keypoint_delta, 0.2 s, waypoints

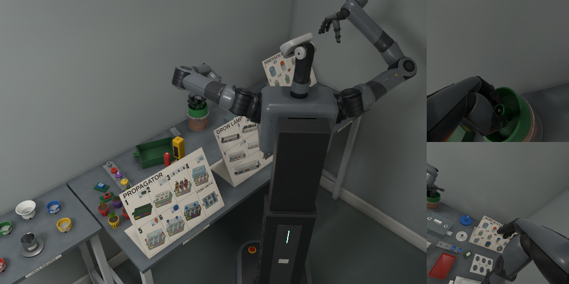R 552 795 1757, 0 100 0, -46 0 89, 96, tips 17 -13 122, 29 106 123, 6 107 125, -18 107 121. L -104 1218 1797, 1 100 0, 92 -1 -39, 22, tips 18 -26 123, 25 -66 124, 6 -64 124, -14 -43 56. Base. Camera 1366, -1 64 77, 100 1 0

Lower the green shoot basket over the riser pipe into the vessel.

L499518499487499506514499494t502481495i499510497m500509496r500500500
